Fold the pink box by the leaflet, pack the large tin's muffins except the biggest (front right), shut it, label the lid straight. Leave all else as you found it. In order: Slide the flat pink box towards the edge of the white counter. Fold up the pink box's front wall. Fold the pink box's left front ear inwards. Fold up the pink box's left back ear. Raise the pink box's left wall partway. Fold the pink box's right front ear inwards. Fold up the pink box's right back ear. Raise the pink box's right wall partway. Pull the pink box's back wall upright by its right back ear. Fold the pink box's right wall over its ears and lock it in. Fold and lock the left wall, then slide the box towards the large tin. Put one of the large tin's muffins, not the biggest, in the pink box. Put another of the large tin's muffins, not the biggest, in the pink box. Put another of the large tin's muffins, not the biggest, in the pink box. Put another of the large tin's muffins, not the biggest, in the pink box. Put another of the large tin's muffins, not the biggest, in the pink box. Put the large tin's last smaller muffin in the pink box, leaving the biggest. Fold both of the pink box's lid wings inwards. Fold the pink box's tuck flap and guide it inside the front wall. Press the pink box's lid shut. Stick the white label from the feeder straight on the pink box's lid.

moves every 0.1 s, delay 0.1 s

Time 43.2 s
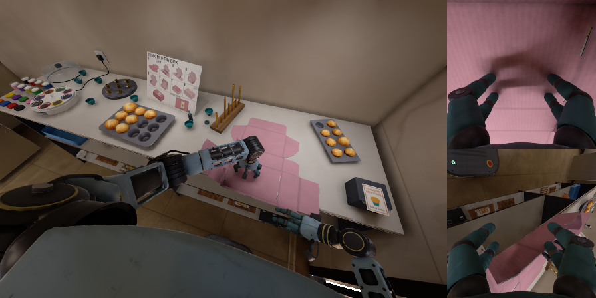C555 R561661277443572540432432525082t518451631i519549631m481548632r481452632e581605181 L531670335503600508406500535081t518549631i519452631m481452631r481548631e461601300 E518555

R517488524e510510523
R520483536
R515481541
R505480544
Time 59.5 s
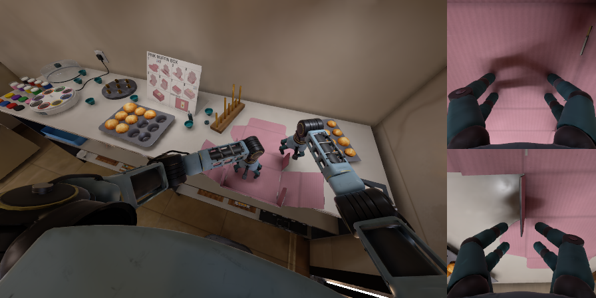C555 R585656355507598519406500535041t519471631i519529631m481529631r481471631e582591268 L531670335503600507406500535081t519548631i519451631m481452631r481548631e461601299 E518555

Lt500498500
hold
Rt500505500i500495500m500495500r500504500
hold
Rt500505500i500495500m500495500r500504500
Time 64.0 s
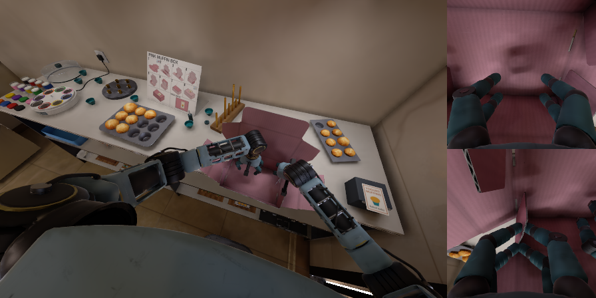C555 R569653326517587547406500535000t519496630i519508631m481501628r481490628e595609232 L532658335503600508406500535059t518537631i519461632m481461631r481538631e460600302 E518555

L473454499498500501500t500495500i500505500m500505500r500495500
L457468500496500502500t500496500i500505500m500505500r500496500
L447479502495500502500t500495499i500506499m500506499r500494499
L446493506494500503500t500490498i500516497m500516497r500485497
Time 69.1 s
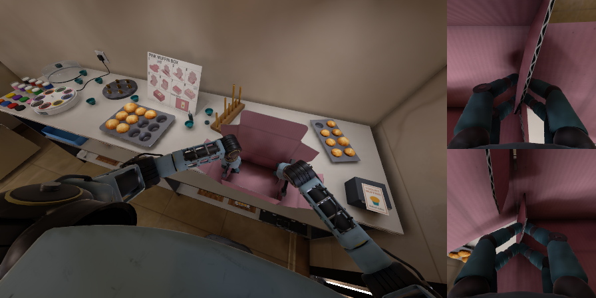C555 R569654326517587547406500535000t519496630i519508631m481500627r481491627e595609233 L512667338506599513407500537000t518502630i519490630m481496629r481508629e440603300 E518555

hold
L501509503
hold
hold
hold
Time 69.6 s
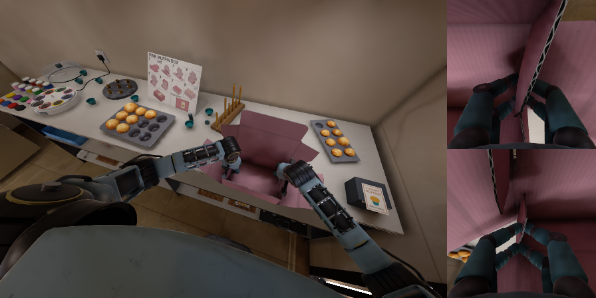C555 R570654326517587547406500535000t519496630i519508631m481500627r481491628e595609233 L512668338507599515407501537000t518502630i519490630m481496629r481509629e440604299 E518555

R503501498499501500500
R506498493499503501500t500510495i500482491m500490494r500512495
R506497492t500504498i500494497m500496498r500504498
Rt500499500i500501500m500501500r500498500
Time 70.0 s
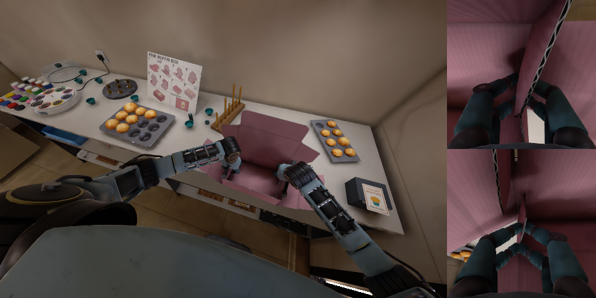C555 R570653324518587546407500537000t519496630i519509631m481500627r481492627e595609231 L512668338507599515407501537000t518502630i519490630m481496629r481508629e440604298 E518555

R503498498499501500500t500496500i500503499m500502500r500496500
Rt500494500i500503499m500504500r500495500
Rt500481501i500514498m500519502r500483502
Rt500483501i500515498m500520502r500485502
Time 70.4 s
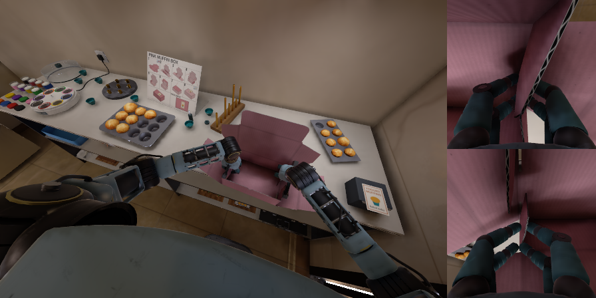C555 R571653323518587546407500538008t519491630i519515632m481504628r481486628e596608230 L512668338507599515407501538000t518502630i519490630m481496629r481508629e440604298 E518555

Rt500487501i500512499m500517502r500491502
Ri500504500m500510501
Rm500505501r500500501
R500497499499500500500i500498501
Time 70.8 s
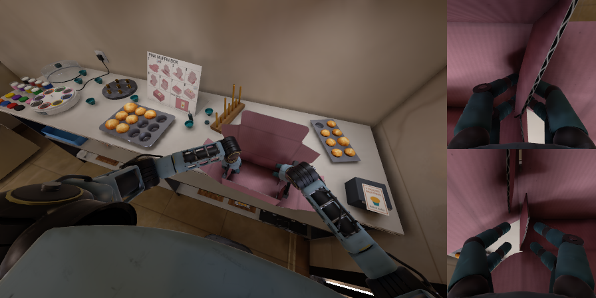C555 R571653323518587545407500538036t519475631i519527630m481523630r481475630e596608230 L512668338507599515407501538000t518502630i519490630m481496629r481508629e440604298 E518555

R498481492496500502500
R498463484493500505500
R504459475493499510500
R513465469495499515500
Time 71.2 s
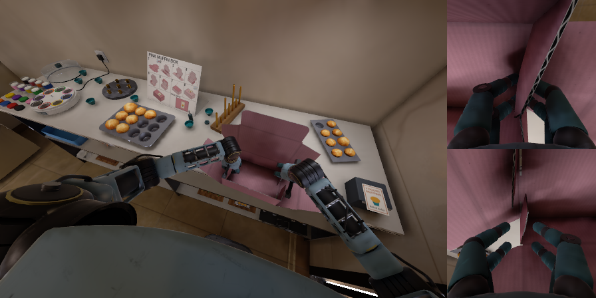C555 R570646320515590542407498538034t519475631i519525631m481525631r481475631e597608230 L512668338507599515407501538000t518502630i519490630m481496629r481508629e440604298 E518555

R523476464498498519500e527483456
R529484461500498522500e529477443
R533488460501498524500e529469437
R535491460501498525500e526463437
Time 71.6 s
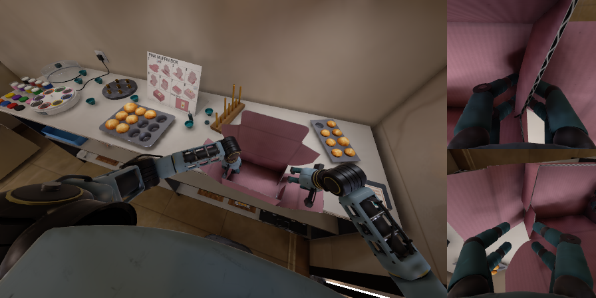C555 R577638308495592540409479536034t519475631i519525631m481525631r481475631e605603219 L512668338507599515407501538000t518502630i519490630m481496629r481508629e440604298 E518555

R540495463501497524500e520462442
R546500466502497523500e511467450
R554507471502497522500e503478462
R559513474502497521500e497491477
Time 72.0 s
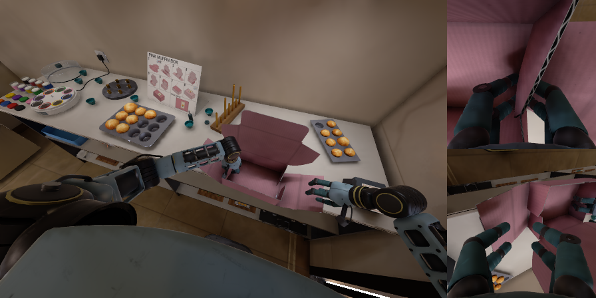C555 R589637295469586540417455533034t519475631i519525631m481525631r481475631e612591199 L512668338507599515407501538000t518502630i519490630m481496629r481508629e440604299 E518555

R557522478502497519500
R549532482501497516500
R533546488501498510500
R518554493500499505500
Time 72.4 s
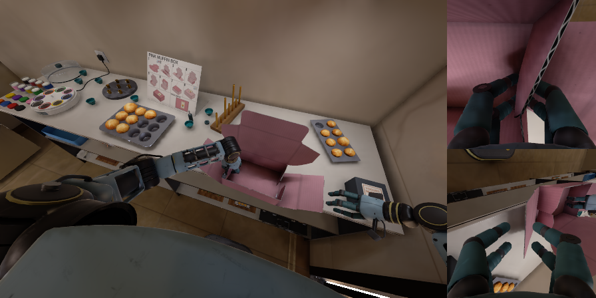C555 R607644288450577540427438529034t519475631i519525631m481525631r481475631e611590194 L512668338507599515407501537000t518502630i519490630m481496629r481508629e439604299 E518555

R507544497
R501526499499500500500
hold
hold
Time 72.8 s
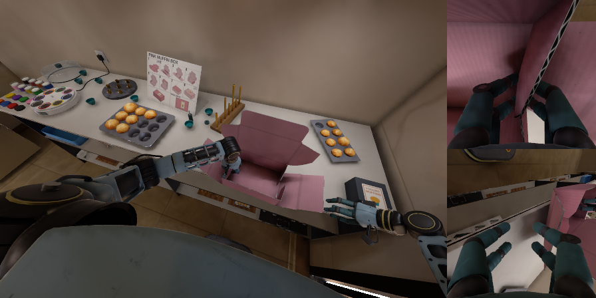C555 R610657286448575540429435529034t519475631i519525631m481525631r481475631e608595198 L512668338507599515407501537000t518502630i519490630m481496629r481508629e439604299 E518555

hold
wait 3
R500500502
hold
hold
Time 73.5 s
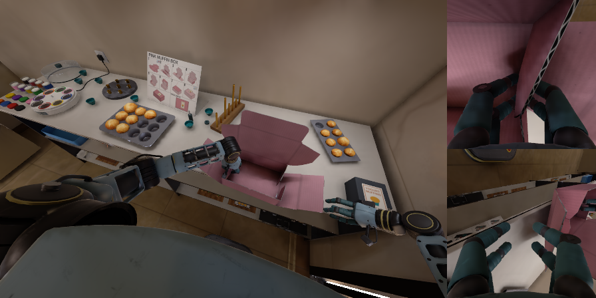C555 R610657287448575540429436529034t519475631i519525631m481525631r481475631e608595198 L512668338507599515407501537000t518502630i519490630m481496629r481508629e440604299 E518555

hold
R500500501
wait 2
R486495507
R471490513
R459486517
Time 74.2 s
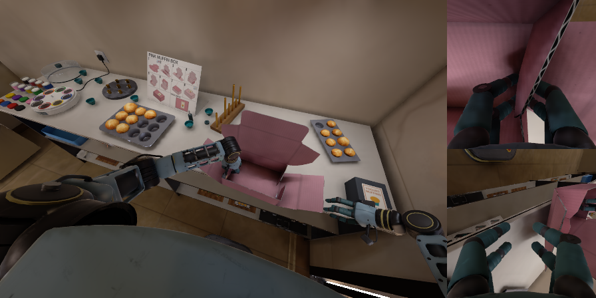C555 R610657287448575540429436529034t519475631i519525631m481525631r481475631e608595198 L512668338507599515407501537000t518502630i519490630m481496629r481508629e439604299 E518555

R455485519
R455484519
R455484519
R455484519
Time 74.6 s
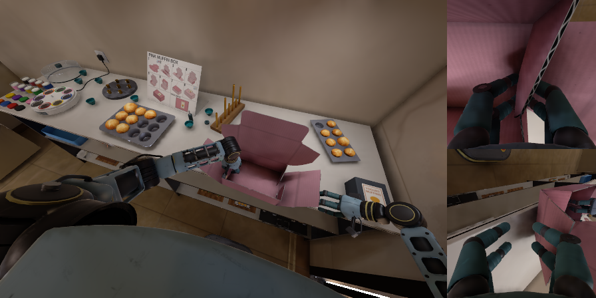C555 R596652293448576540429436529034t519475631i519525631m481525631r481475631e607596198 L512668338507599515407501537000t518502630i519490630m481496629r481508629e440604299 E518555

R454485519
R455487519
R456491519
R460497518
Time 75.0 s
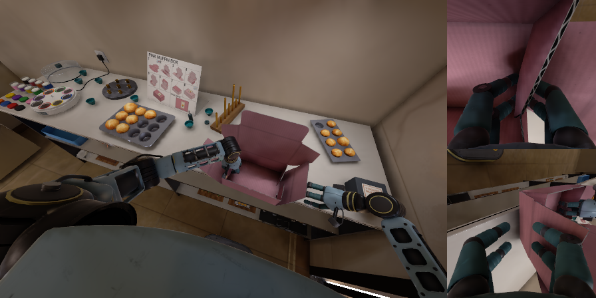C555 R581648299448576540429436529034t519475631i519525631m481525631r481475631e606599201 L512668338507599515407501537000t518502630i519490630m481496629r481508629e440604299 E518555

R463504516t500501500i500499500m500499500
R468510514500500499500t500504499i500494499m500494499r500506499
R472513511499500497500t500507498i500490497m500489497r500511497
R479513509496500491500t499500500i500502500m500500501r500501500
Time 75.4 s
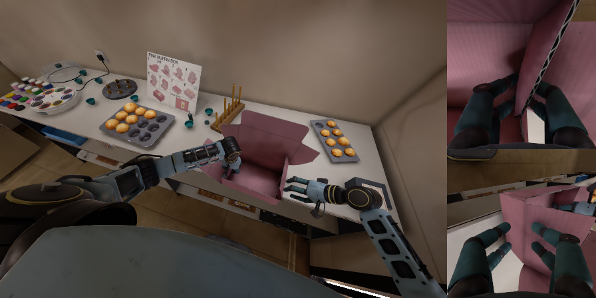C555 R569648304448576540429436529029t519476631i519522630m481524631r481476631e603603206 L512668338507599515407501537000t518502630i519490630m481496629r481508629e440604299 E518555

R484511506493500484500t500499501i500503502m500501501r500498501
R489509504492500480500i500507503m500504501
R493509504491500478500i500503502m500499500r500499501
R496511503491500477500i500502501m500501500
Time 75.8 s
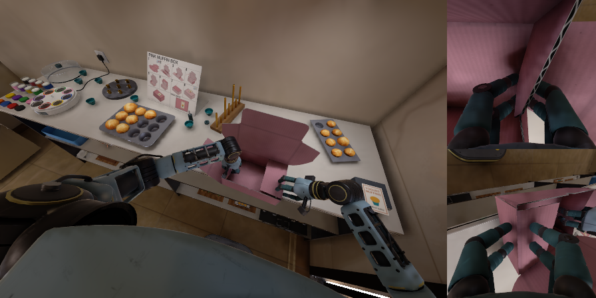C555 R563651306459584535421448532028t519478631i519521630m481521631r481478631e601605212 L512668338507599515407501538000t518502630i519490630m481496629r481508629e440604299 E518555

R497514503491500478500t500497500i500504501m500504500r500497500 L499506501499500501500
R498520502493500483500
R498525502496501489500i500503500
R497527502497500491500i500501500
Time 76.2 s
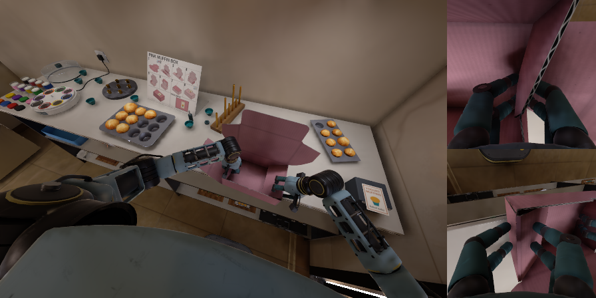C555 R563655306480594526411471536035t519475631i519526632m481524631r481476631e599607220 L512668338506599515407500538000t518502630i519490630m481496629r481508629e440604298 E518555

R497525502497500492500t500505500m500495500r500505500
R499518501m500500501r500505500
Rt500505500m500501500
R501505499500500500500t500501500i500497500m500498500r500501500
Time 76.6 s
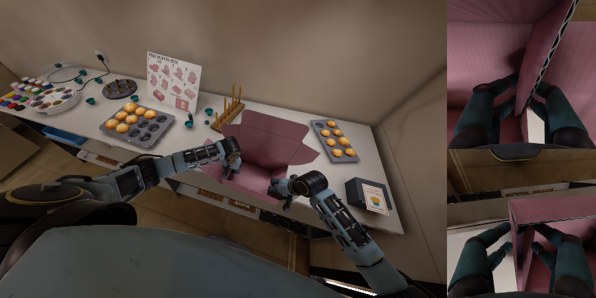C555 R562664306489597523409481537034t519478631i519528632m481525631r481478631e596609223 L512668338506599515407500538000t518502630i519490630m481496629r481508629e440604298 E518555

R502502498501500501500t500509497i500484496m500482495r500513496
R502502498501500502500t500517493i500471489m500469488r500525489
R502501498501500502500t500522490i500466484m500465482r500532483
R500500499t500517492i500477488m500478488r500527485
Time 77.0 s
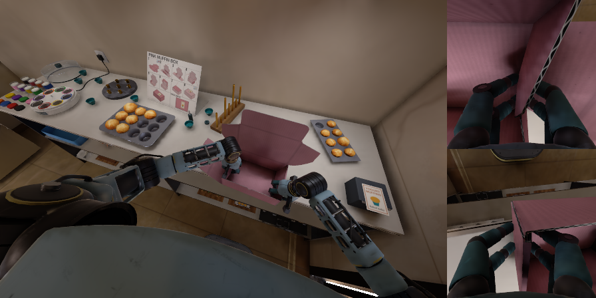C555 R563665306488597523409480537015t519484629i519515629m481513629r481485629e596609222 L512668338506599515407500538000t518502630i519490630m481496629r481508629e440604298 E518555

R499499500501500502500t500516493i500483491m500482491r500526486
R500499499501500502500t500515494r500525487
R500499499501500503500i500482490
R500500499i500481489
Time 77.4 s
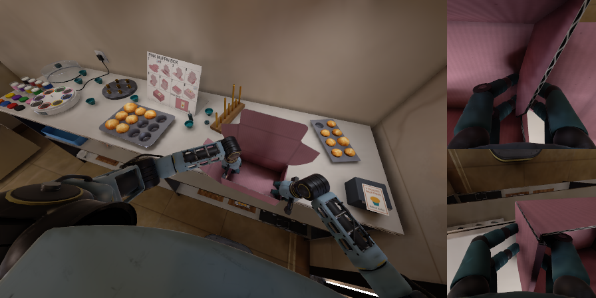C555 R564665305487596524410478537001t519490627i519508626m481508627r481491628e597609220 L512668338506599515407500538000t518502630i519490630m481496629r481508629e440604298 E518555

R501500499501500503500i500480488m500480489
R501500498
R501500498501500502500
Rt500513494i500479487m500479488r500523487
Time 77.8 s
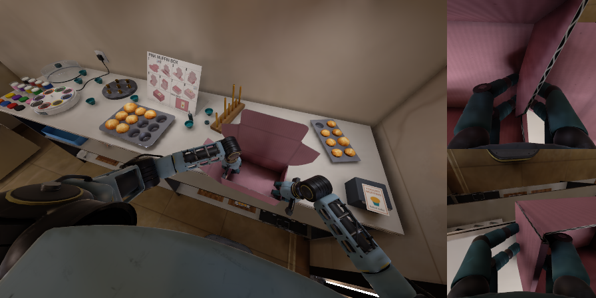C555 R564665305484595525410476537001t519491628i519508626m481509628r481492628e598608219 L512668338506599515407500538000t518502630i519490630m481496629r481508629e440604298 E518555

R501499499
hold
Ri500478486
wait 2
Rt500509497i500483490m500485493r500517491 Lt500493497i500510496m500509496r500490496
Rt500506498i500487492m500489495r500512494 Lt500499500i500499500m500501500r500500499
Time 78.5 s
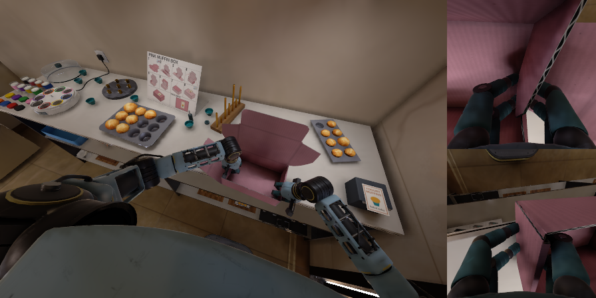C555 R564665304484595526410475537001t519491628i519508627m481509628r481492628e598608218 L512668338506599515407500538000t518502630i519490630m481496629r481508629e440604298 E518555

Rt500504499i500489494m500492497r500509496 Lt500502500i500498500m500498500r500502500
Rt500502499i500491495m500495498r500507497 Lt500504500i500496500m500496500r500504500
Rt500501500i500493497m500496499r500506498 Lt500512500i500493500m500491501r500508501
Ri500494497m500497499r500504498 Lt501514500i500491500m500490501r500510501
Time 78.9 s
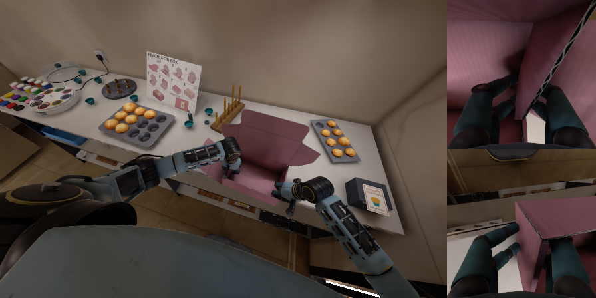C555 R564665304484595526410475537003t519490629i519509627m481510629r481491629e598608217 L512669337506599514407500538002t518505630i519487630m481493629r481512629e440604297 E518555

Rt500501500i500495497m500498499 Lt501514500i500490501m500493501r500505501
Rt500501500i500495498r500503499 Lt501510500i500491501r500500501
Ri500496498m500499500 L497494500t500515501i500485501m500492501r500505501
L494482500t500515501i500486501m500492501
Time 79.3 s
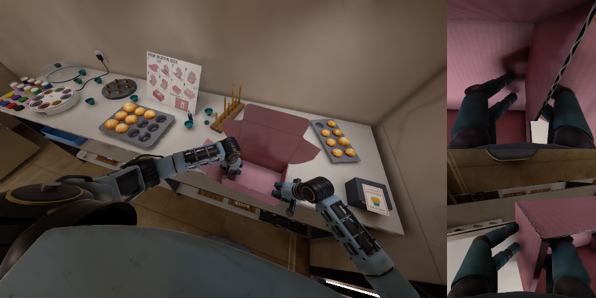C555 R564665304483595526410474537004t519489629i519510627m481511629r481490629e598608217 L512669337506599514407500538022t519517629i519479630m481485630r481518630e440604297 E518555

Rt500500499i500496498r500503499 L491467499501500500500t500513501i500495500
L490453496502500499500t500502501i500506500
R499501499t500503500i500494498m500495499r500506499 L491444493503500498500t500497501i500505500m500505500r500495500
R499504499m500496499 L494440491503500497500i500505500m500505500
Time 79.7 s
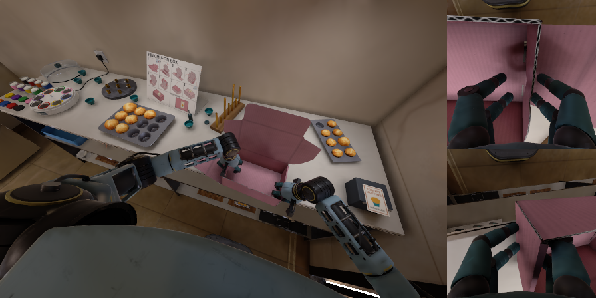C555 R564665304483595526410474537005t519489629i519510627m481511629r481490629e598608217 L510661337506599515407500537045t519531631i519470631m481478631r481523631e436602298 E518555

R499505499r500506498 L505446491501500493500t500495500i500505500m500505500
L521460492497500488500t500495500i500505500m500505500r500495500
L535474494494500483500t500495500i500505500m500505500r500495500
L545483495492500479500t500495500i500505500m500505500r500495500
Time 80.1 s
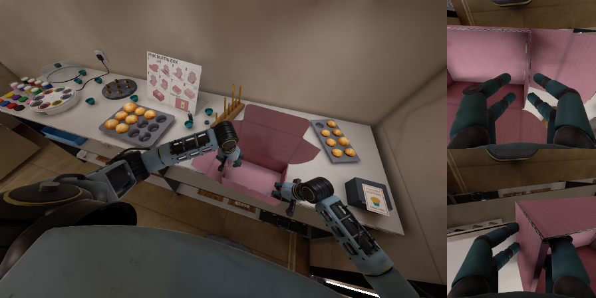C555 R564665304483595526410474536004t519490630i519510628m481510630r481491629e598608217 L511643335513598517407506538033t519525631i519477631m481483631r481517631e432600300 E518555

L549487495491500478500t500495500i500505500m500505500r500495500
Rr500504499 L552490494491500477500t500494500i500505500m500505500r500495500
L555494493491499477500t500495500i500505500m500505500r500495500
L558499492491498477500t500494500i500505500m500505500r500495500
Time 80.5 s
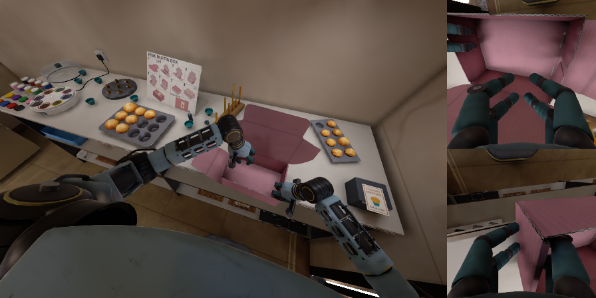C555 R564665304483595526410474536004t519490630i519510628m481510630r481491629e598608217 L527638333535593508412531536021t519519631i519482631m481489631r481511631e438602300 E518555

L561503491491497477500t500494500i500505500m500505500r500495500
L564506489491497478500t500494500i500505500m500504500r500495500
L566507488492496478500t500494500i500505500
L566509487492496479500t500494500i500505500
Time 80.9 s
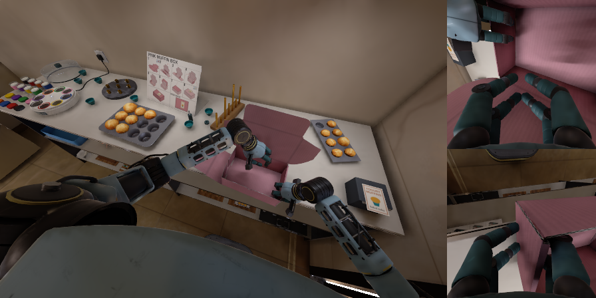C555 R564665304483595526410474536004t519490630i519510628m481510630r481491629e598608217 L547638330557582499422555529008t519512631i519488631m481493632r481507632e448605297 E518555

L561512487494497482500t500494500i500505500
L553516486496498487500i500505500
L539516487498498492500t500497498i500505498m500507497r500493497
L523511491t500497498
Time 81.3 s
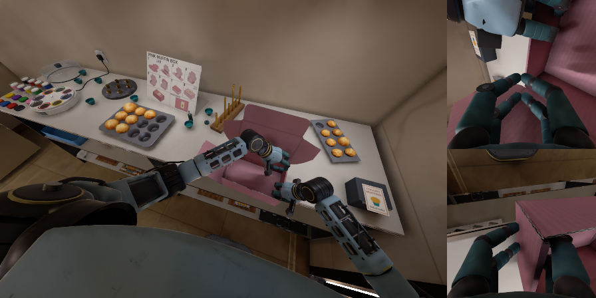C555 R564665304483595526410474536004t519490630i519510628m481510630r481491629e598608217 L568642326572569495434571522000t519506632i519492632m481493632r481506632e461606292 E518555

Lr500494497
Lt500496499i500505498m500508497r500493497
hold
Lm500507497
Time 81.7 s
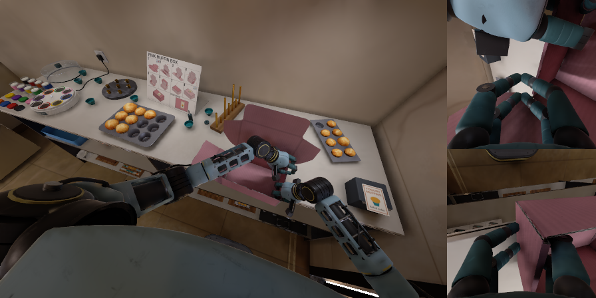C555 R564665304483595526411474536004t519490630i519510628m481511630r481491629e598608217 L574645324575566496436574520000t519505631i519493631m481494632r481506632e465606291 E518555

Lr500494497
Lt500497498i500505498m500506497
hold
L498499499
Lr500494497
hold
Lt500498499r500495497
Lm500505497
hold
L499500500i500504498
L499506500
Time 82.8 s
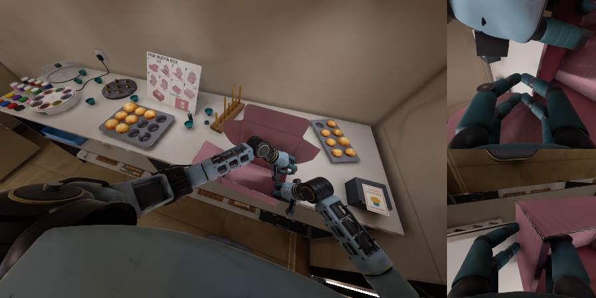C555 R564665304483595526411474536004t519490630i519510628m481511630r481491629e598608217 L574645324575566496436574520000t519506631i519493631m481494631r481506631e465607290 E518555

L499513500r500495498
L498517500
L497517500
L495517501m500504498r500496498
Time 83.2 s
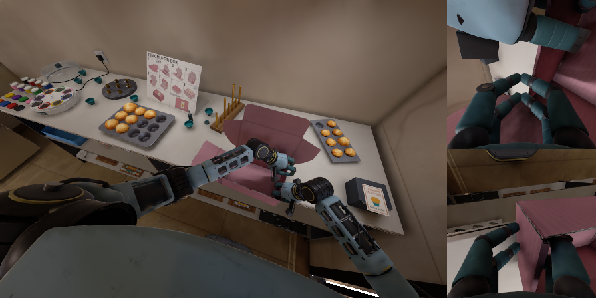C555 R564665304483595526410474536004t519490630i519510628m481511630r481491629e598608218 L574648324575566496436574520000t519504630i519492631m481494631r481506631e465607290 E518555

L495519501t500495497i500516492m500515492r500485492
Lt500489493i500528483m500526483r500476484
L497515500t500488492i500534478m500532478r500473481
Lt500490494r500475483
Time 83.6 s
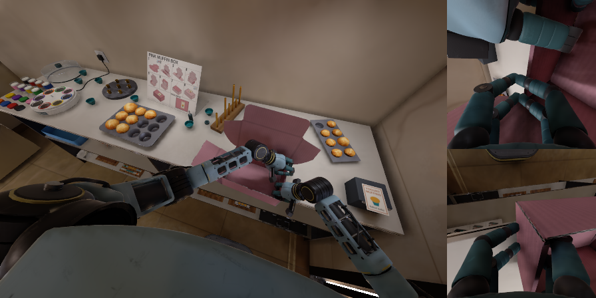C555 R565666305484595526410474536004t519490630i519510628m481511630r481491629e598608218 L573650325575566496436574520000t519496625i519488632m481492631r481501628e466607290 E518555

Lm500533478
hold
Lm500534478
L499511499r500476484
hold
Rt500505498i500487494m500490496r500508497 L499503499t500493497i500533482m500532481r500478487
R500502499t500507497i500485492m500488495r500511495 L499488499t500494498i500531484m500530483r500481489
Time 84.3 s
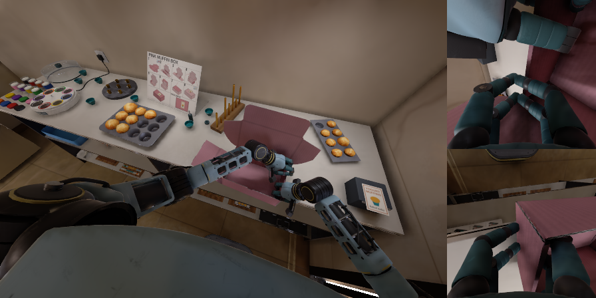C555 R565666305484595526410475536004t519490630i519510628m481511630r481491629e598608218 L573650325575566496436574520000t519495625i519488632m481491632r481500627e466607290 E518555

Ri500485491 L495475500t500497499i500527486m500527485r500484491
R500502499r500510496 L487465501501500501500t500509501i500511493m500510493r500499497
R499502499i500485492 L471466501502501504500t500520503i500492498m500490498r500518502
L453474503503501507500t500522503i500484499m500483499r500524502
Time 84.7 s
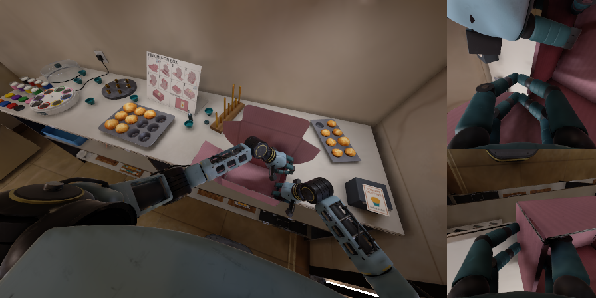C555 R564666304483595526410474536002t519491629i519509627m481510630r481492629e598608217 L570643325574567496435573520000t519503628i519491631m481491632r481503629e461607291 E518555

L440482505504501509500t500519502i500483501
R499502499499498500500 L432487506504501510500t500510501
R499502499499497500500 L429490506504501509500
R499502499500497501500 L427492506503502508500
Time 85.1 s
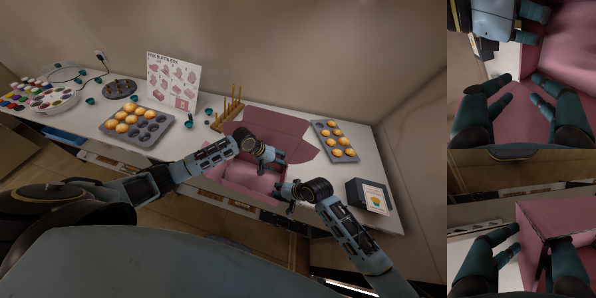C555 R564666304483595526410474536002t519491629i519509627m481510630r481492629e598608217 L555637327568573498429567523032t519524631i519476631m481476631r481524631e449608293 E518555

R499502499500497501500 L427495506502502507500
R499502499500496500500 L427497507
R499502499500496500500 L427498507
R499502499500496500500 L426500507499501501500
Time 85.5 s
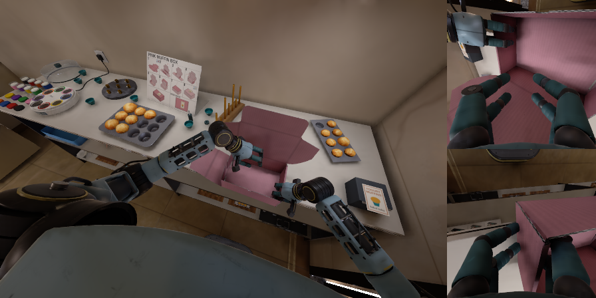C555 R564666304482595525409474533002t519491629i519509627m481510630r481492629e598608218 L531635329563578500425561526034t519525631i519475631m481475631r481526631e431606292 E518555

L426501506e444482482
L426501506498501500500e447479480
L427501507
L427501507498502499500
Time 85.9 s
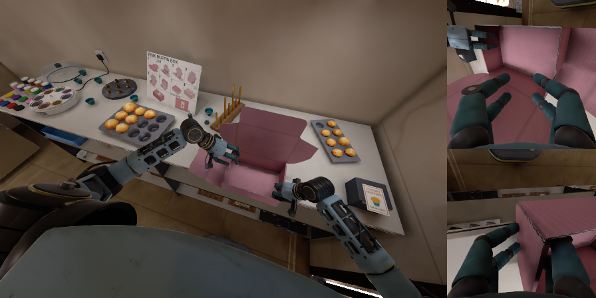C555 R564666304481595525408474530002t519491629i519509627m481510630r481492629e599607218 L508635331562578499425561526035t519525631i519475631m481475631r481526631e412600287 E518555

L427502508
L428504509499501499500
L428507510499501499500
L429509511499500498500
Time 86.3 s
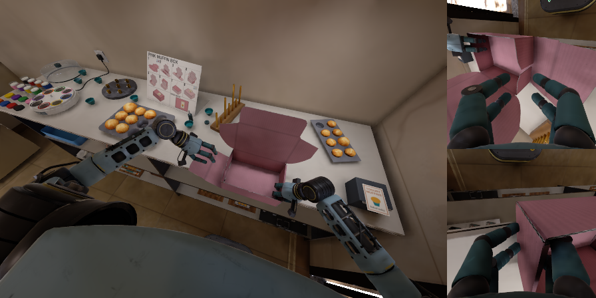C555 R565666304481595525408474530002t519491629i519509627m481510630r481492629e599607218 L484636334563577497426562526035t519525631i519475631m481475631r481526631e397590280 E518555

L431513512499500498500
L434517513
L445527511500500499500
L461541507
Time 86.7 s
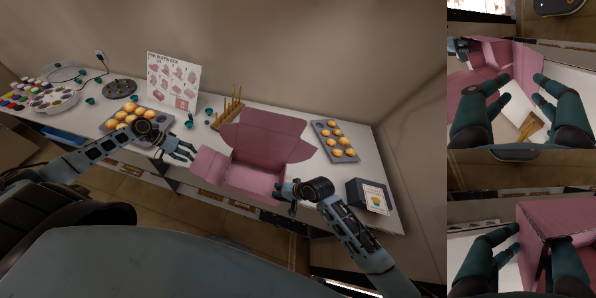C555 R565666304481595525408474530002t519491629i519509627m481510630r481492629e599607218 L462640338565576495427564525035t519525631i519475631m481475631r481526631e390583275 E518555

L477555504
L488565502500500500500
L495558500
L498538499
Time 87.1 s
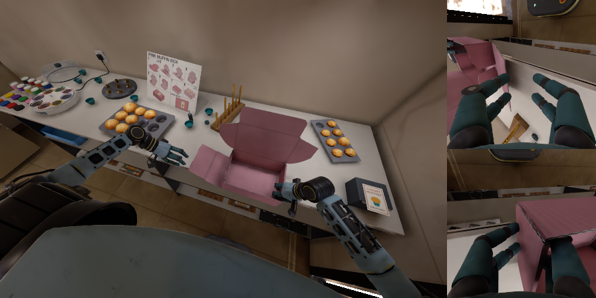C555 R565666304482595525408474530002t519491629i519509627m481510630r481492629e599607218 L452656340566575495428565525035t519525631i519475631m481475631r481526631e394589274 E518555

L500518498
hold
hold
hold
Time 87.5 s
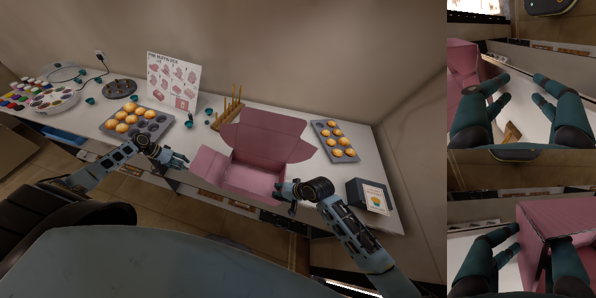C555 R565666304482595525408474530002t519491629i519509627m481510630r481492629e599607218 L451665340566575495428565525035t519525631i519475631m481475631r481526631e398594274 E518555

hold
hold
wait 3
L515492494
L530484490
